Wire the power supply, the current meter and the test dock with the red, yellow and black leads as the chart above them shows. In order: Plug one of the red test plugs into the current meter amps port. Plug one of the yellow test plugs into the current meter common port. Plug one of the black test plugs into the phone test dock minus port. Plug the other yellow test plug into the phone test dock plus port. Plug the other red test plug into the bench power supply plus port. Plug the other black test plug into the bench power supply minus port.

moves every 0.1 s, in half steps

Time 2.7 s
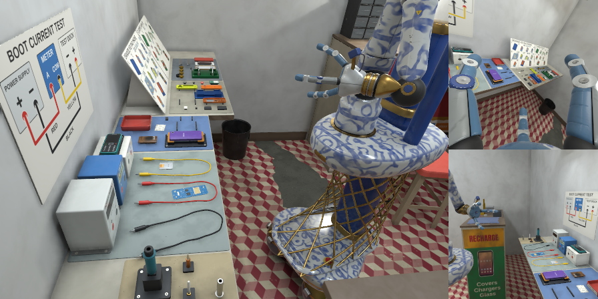C534 R566568460419507559559512580142t500418647i571541647m429541647e623499474

hold
B503500500
B510500500
B519500500
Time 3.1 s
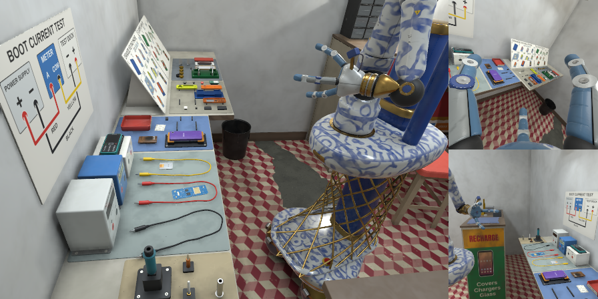C534 R563568459419507559559512580142t500418647i571541647m429541647e621499473

B528500500
B536500500
B541500500
B544500500
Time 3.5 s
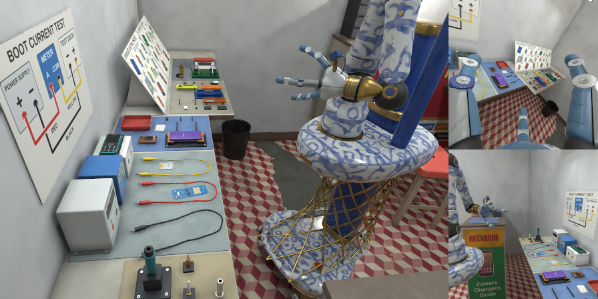C534 R549568452419507559559512580142t500418647i571541647m429541647e609499467

B546500500
B545500500
B541500500
B535500500
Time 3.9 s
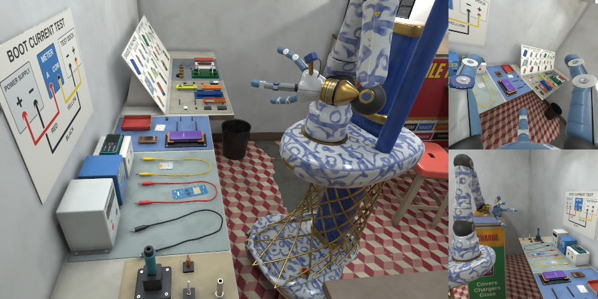C534 R533568444419507559559512580142t500418647i571541647m429541647e592499459

B527500500
B519500500
hold
hold
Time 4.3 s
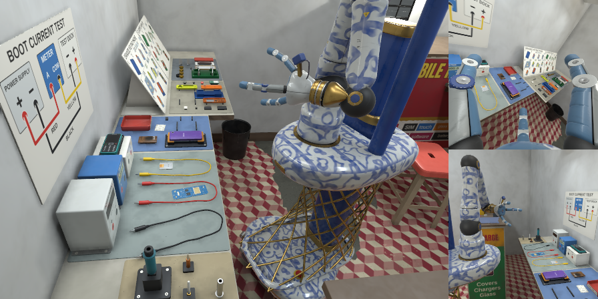C534 R527568442419507559559512580142t500418647i571541647m429541647e585499455

hold
hold
hold
hold
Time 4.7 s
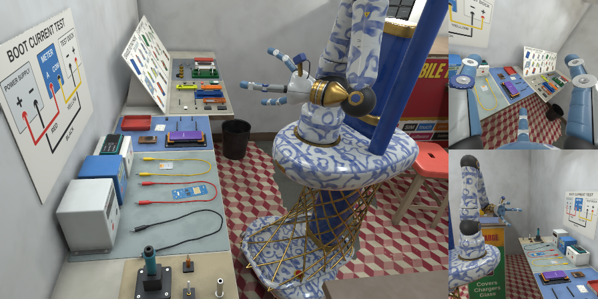C534 R527568442419507559559512580142t500418647i571541647m429541647e585499455

hold
hold
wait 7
R496502498495502496500t500502500i498499500m502499500
R493504497489506491500t500508500i493496500m507496500
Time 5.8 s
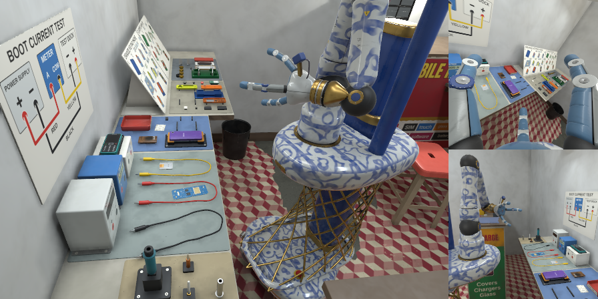C534 R527569442420510559560512579142t500420647i569540647m431540647e585499456

R485506494478512484500t500512500i490494500m510494500
R480510490470516479500t500511500i491495500m509495500
R473516487460524472500t500508500i491495500m509495500
R468520484452530469500t500506500i491495500m509495500
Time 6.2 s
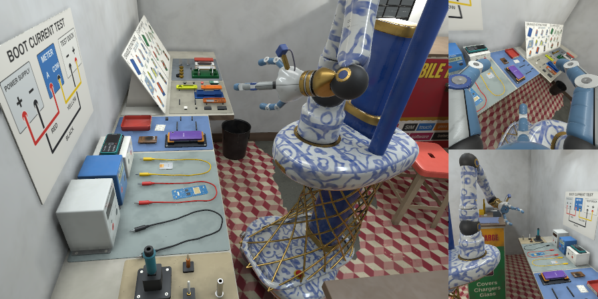C534 R523572439434537565574519565116t500434647i557533647m443533647e584499461

R464522483447536471500t500505500i491495500m509495500
R462524482444542472500t500505500i491495500m509495500
R459524483445546477500t500507500i491495500m509495500
R459526483448550480500t500508500i491494500m509494500
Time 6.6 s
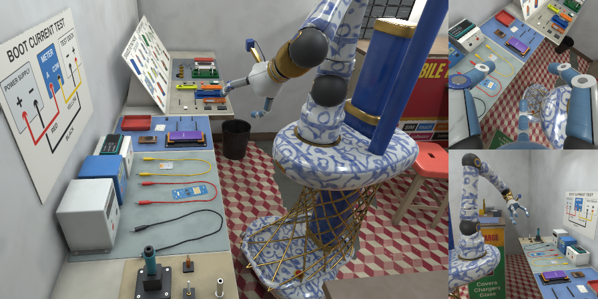C534 R515579436464571560593523529094t500441647i546527647m454527647e581499460

R461526484451554484500t500508500i490494499m510494499
R461526484452556486500t500508500i490494495m510494495
R461526484453560489500t500508499i489494490m511494490
R461526484454562490500t500508499i489494487m511494487
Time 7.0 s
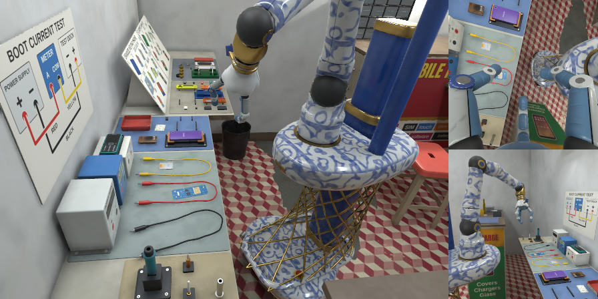C534 R508585432493591541597516480065t500452647i532518640m468518640e575500455

R463526484458562491500t500510495i490495491m510495491
R464526487460564492500t500511491i491495495m509495495
R466526488462566493500t500512488i491495499m509495499
R465528485463568495500t500512491i495497500m505497500
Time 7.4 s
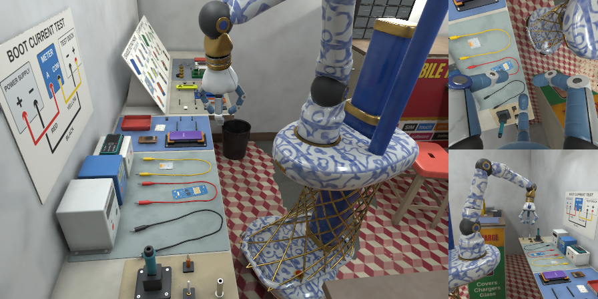C534 R501591428511599513577500436038t500467636i521512633m479512633e567502451

R467528486466568494500t500509495i496497500m504497500
R469528487467568495500t500507498
R469528487467570495500t500505500
R470528488469570496500t500504500
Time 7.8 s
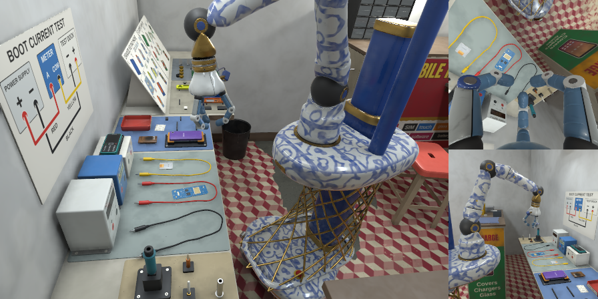C534 R493597424512598483536480409028t500476633i518510633m482510633e561504451

R471530486472572495500i499500499m501500499e487504501
R471530486473572493500t500504499i496498498m504498498e490504498
R474530485474572494500t500502500i500501500m500501500
R474528485474572494500i501501501m499501501
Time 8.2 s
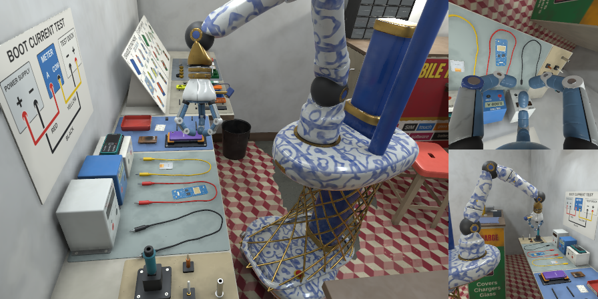C534 R486603421501592462486462408023t500479632i516510632m483510632e558505451

R474528485477574493500i502501501m498501501
R475530483477574493500
R475532483477574493500
R477530484478572491500
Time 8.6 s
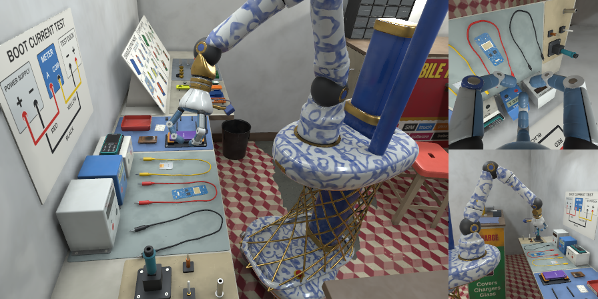C534 R479608418481586452441451436025t500479633i518510633m482510633e557505452

R475530481480574490500
R476530479480574490500
R476530479480574490500e499506478
R476530479480574490500e498508473
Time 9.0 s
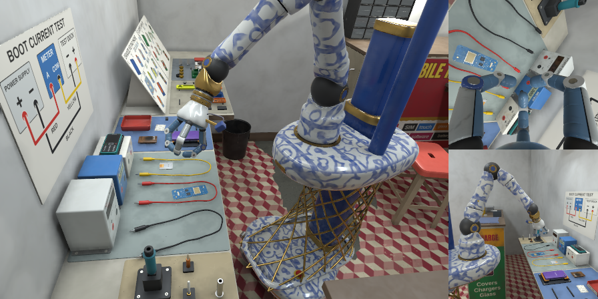C534 R472614415461581456415450482025t500479633i518510633m482510633e556506449

R476530479482574490500e495512470
R474530478483574489500
R475530477482572486500
R475530477482572486500
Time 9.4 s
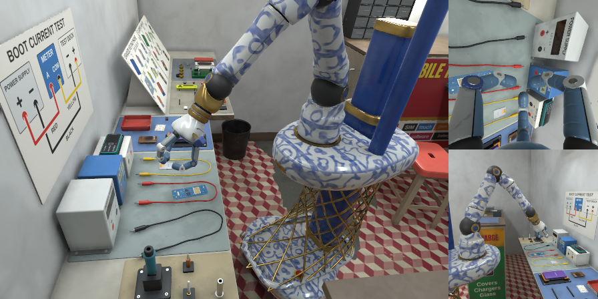C534 R465620411447580471416458535025t500479633i518510633m482510633e554509442

R475530477484572487500
R473530476486568487500
R474534478487558490500
R478538484489546491500
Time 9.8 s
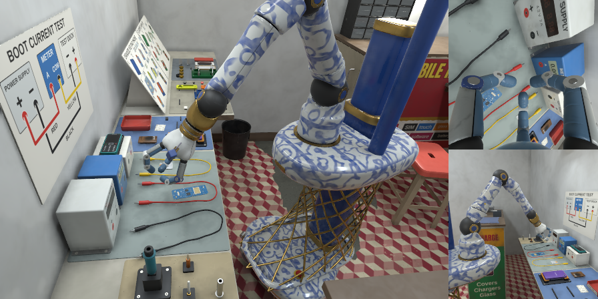C534 R460628408444582488439469572025t500479633i518510633m482510633e546514440

R485546485493530495500
R484550491495520496500
R487548495
R492542499
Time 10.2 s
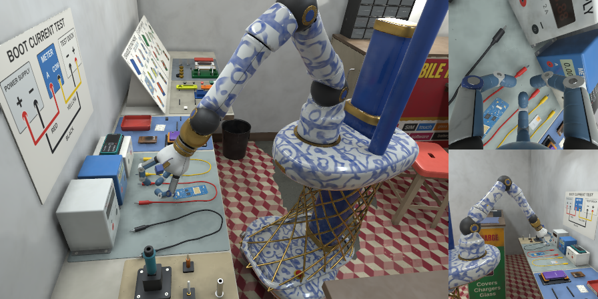C534 R457638407445583493448472581025t500479633i518510633m482510633e541522433

R497532497
R497522497500500500500
hold
hold
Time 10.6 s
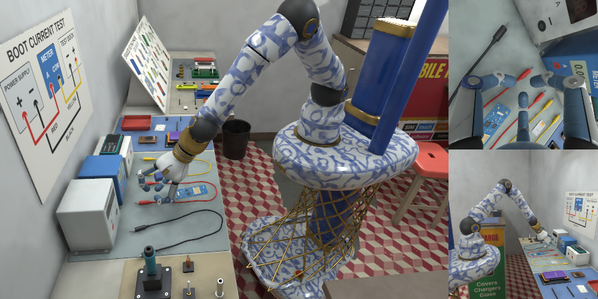C534 R456642407445583493448472581025t500479633i518510633m482510633e541526426

hold
hold
R500500500
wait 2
R495506502
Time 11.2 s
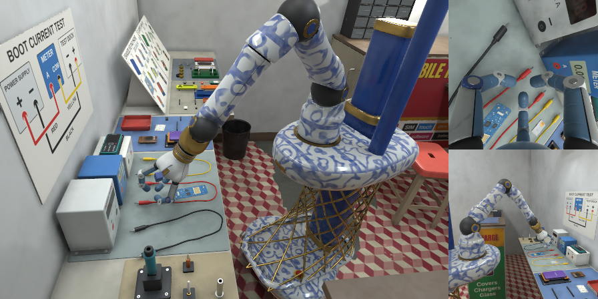C534 R456642407445583493448472581025t500479633i518510633m482510633e541526426

R490516502
R485526505
R482532507500502500500t500503500i497499500m503498500
R482534507t500506500i496497500m504497500
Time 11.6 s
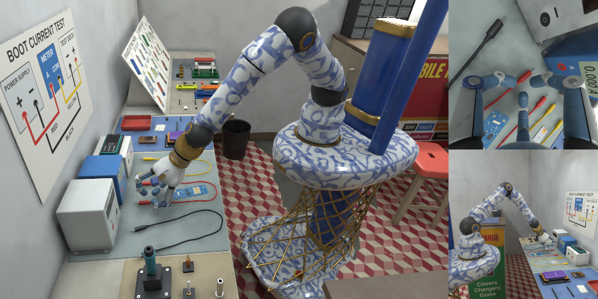C534 R453648408445583493448472581022t500481633i517510633m483510633e540531422

R485530505i496497500m504497500
R490522502t500504500i496497500m505497500
R496516500t500504500i495498500m505498500
R498512499t500504500i495498500m505498500
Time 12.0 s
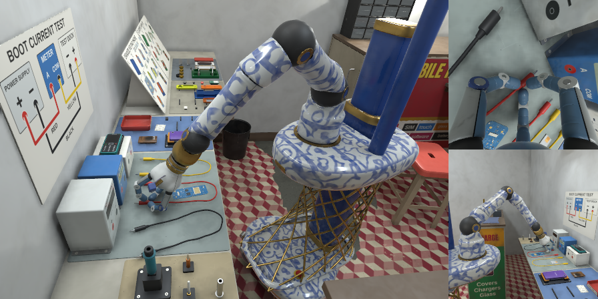C534 R451652408445583493448472581010t500487633i512507633m489507633e539537417

R500510500t500504500i495497500m505497500
R500512500t500499500i500499500m504497500
R500514500t500502498i496497497m503497497
R499516497t500504497i494496496m504497496
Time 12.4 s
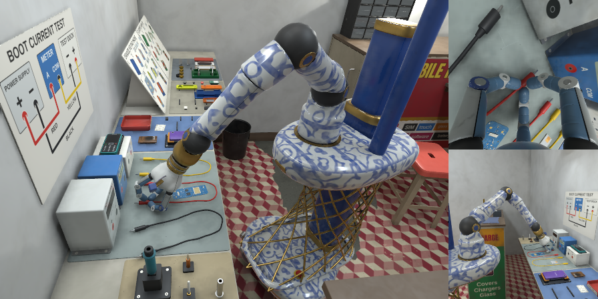C534 R451652409444583493449472581009t500487633i512507633m492506633e540538415

R499516497
R498512499
R498508499i495497498
R498500499
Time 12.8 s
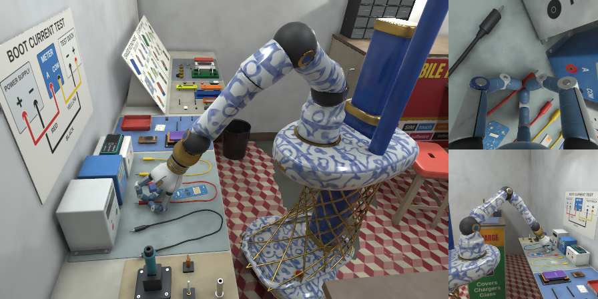C534 R451652408444583493449472581007t500488632i510506630m492507633e539537416

R500490496
R499482487i497498500
R502480479t500503498i498498500m504497497
R503488473t500504498i497498499m505496496
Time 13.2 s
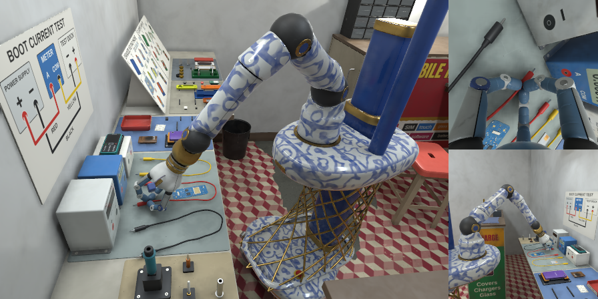C534 R452649405445583493448472581004t500489632i508504630m492506632e538534421

R504498469i496498498m506495496
R502506475t500505497i495497497m507495495
R503512484t500505497m507494495
R501512492i498499499m506495496
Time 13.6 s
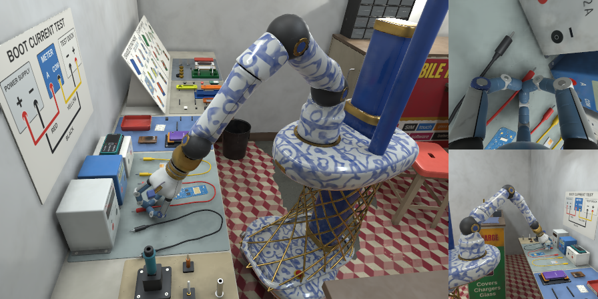C534 R452651401445583493448472581001t500490632i506503630m492506633e536535422

R501508498t500506497i496498498m507494494
Rt500505497i497499498
Rt500506496i495498497m508493493
Rt500507495i494497496m510493492
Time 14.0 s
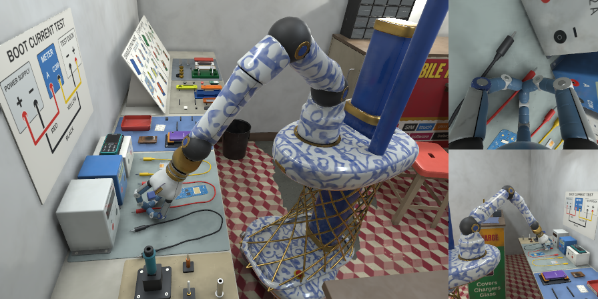C534 R452652401444583493448472581001t500490632i505503630m492506633e537536420

hold
hold
R498500499t500503497i499500498m505495494
Rt500495500i507504502m496500498
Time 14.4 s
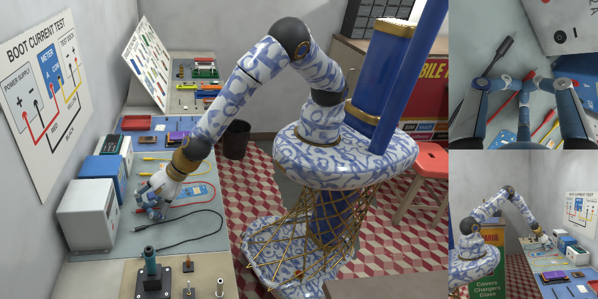C534 R452652400445583493448472581001t500490632i506503629m492506632e537536420

Rt500489502i512507503m490504500
Rt500489502i513508504m489505501
Rt500493500i508505502
hold
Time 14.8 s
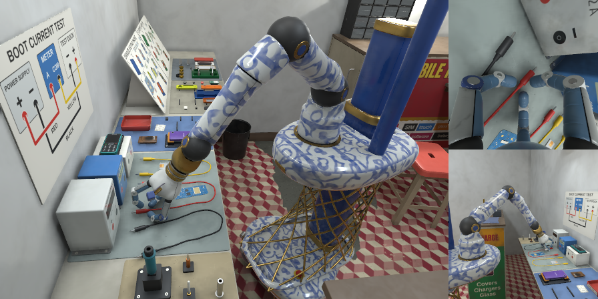C534 R452652400445583493448472581025t500479633i518510633m483510632e536536420

hold
hold
R497500501t500501500
Ri499500500
R500498500
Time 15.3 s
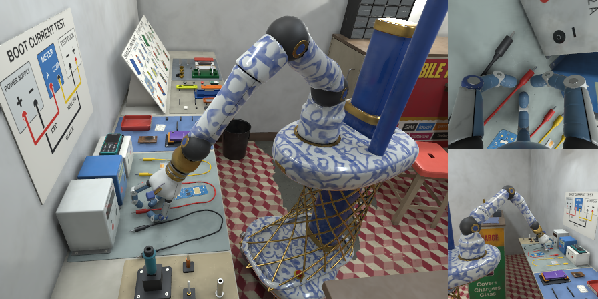C534 R452652401445583493448472581026t500479632i518511633m482511632e536536421

R504492500m498500500
R511482505
R518468510m500499500
R517450520m501500500
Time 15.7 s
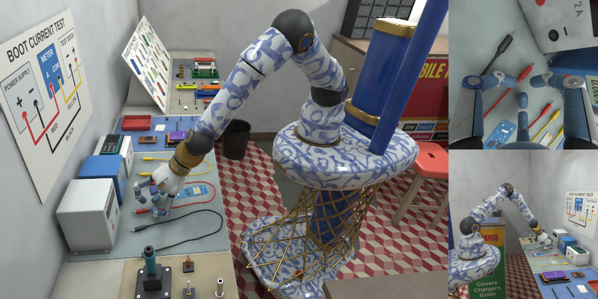C534 R455647402444583493448472581026t500479632i518511633m481510633e538532422

R513436536
R505436554
R499444569500500500500
R495474580
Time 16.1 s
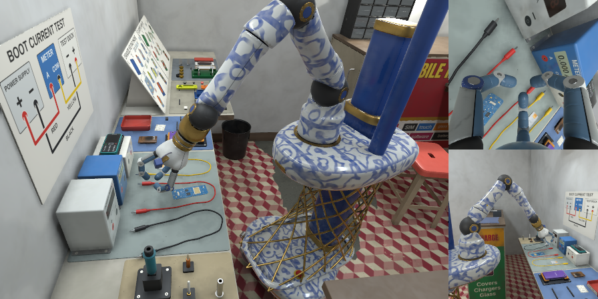C534 R455635414444583493449472581026t500479632i518511633m482511632e540521436

R497508585
R498536573501500498500
R496542555
R495540543
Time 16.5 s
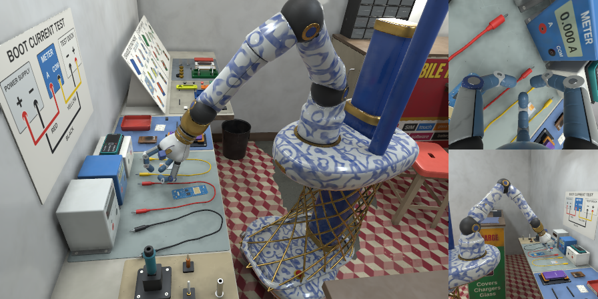C534 R455641428445583493448473581026t500479632i518511633m482511632e543525425

R496528524
R498516510
hold
R500500500499500502500
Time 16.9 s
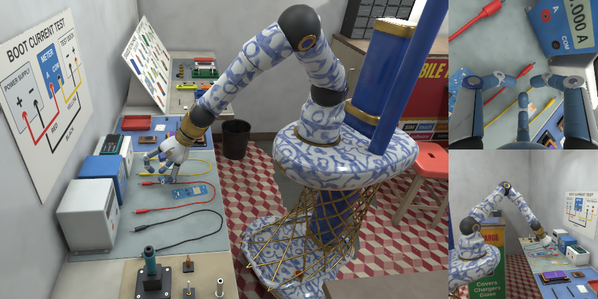C534 R454644430445583493448472581026t500479632i518511633m482511632e541530422

hold
hold
hold
R496506500
R488512497
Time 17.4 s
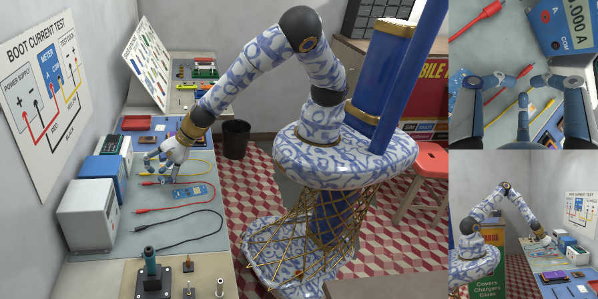C534 R454644430444583493448472581026t500479632i518511633m482511632e542531421

R480518496
R476522496t500502500i498498500m502499500
R478524495t500505500i496497500m504498500
R484524497500502500500i496497500m504498500
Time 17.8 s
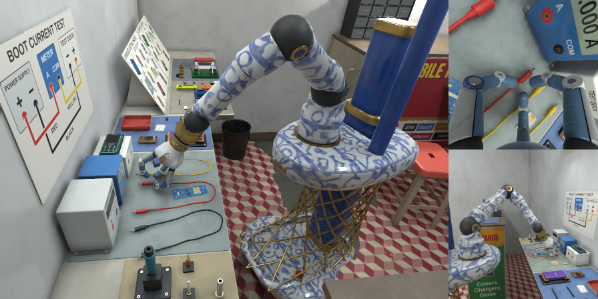C534 R450649429444583493448472581021t500482632i516509633m483510633e537535420

R492518499t500504500i495497500m504497500
R498512499500500500500t500504500i495498500m504497500
R498508499t500504500i495498500m504497500
R500510500t500504500i495497500m504497500
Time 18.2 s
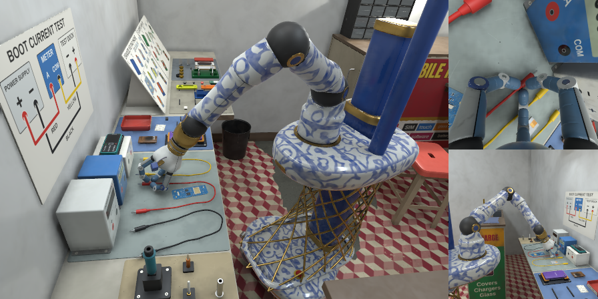C534 R449652429444583493449472581010t500487633i511507633m488507632e536538419

R500512500t500499500i500499500m504497500
R500514500i500499500m502499500
Rt500504497i494496496m504497496
R499514497m502498497
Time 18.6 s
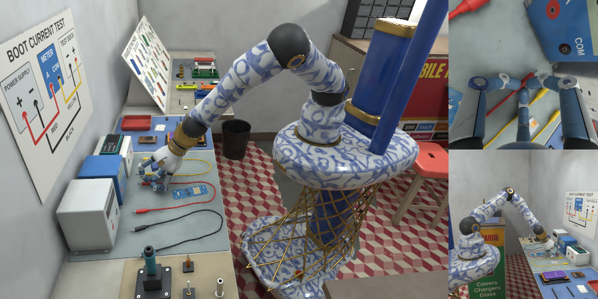C534 R449652429444583494449472581009t500487632i512507632m491506632e536539418

R499510497
R499506497m503497498
R499492497i495497499
R500474494499500502500
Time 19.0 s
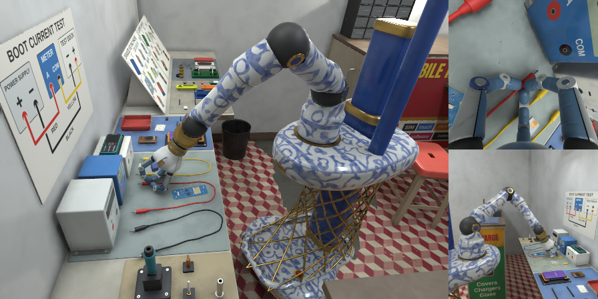C534 R449652429445583494449472581005t500488632i508505630m491506632e536538419

R503450488499502508500m504496497
R507434479499502513500t500504498m505496496
R511438463498502514500i497498498
R513452449498504514500t500504498i496498498m505496496
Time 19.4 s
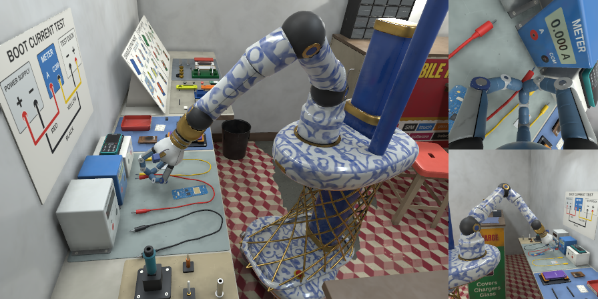C534 R450640424438578493452469582002t500490631i506504630m492506632e545532417

R511482444498504514500t500505497i496497497m506495495
R505510446498502514500i495497497m507494495
R497524460500502511500t500506497m508494494
R493526475t500507496i494497496m509493493
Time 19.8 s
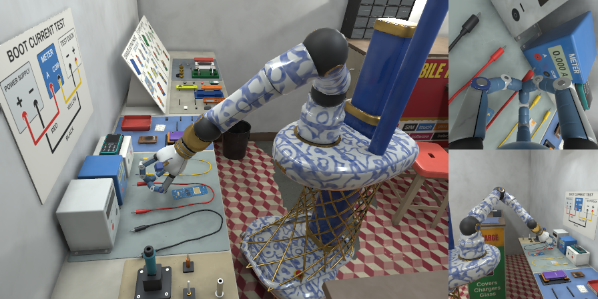C534 R450639414431572494456466583001t500490632i505503630m492506632e554539406

R493520491500500504500i493497495
R493512495499500502500i494497496
hold
hold
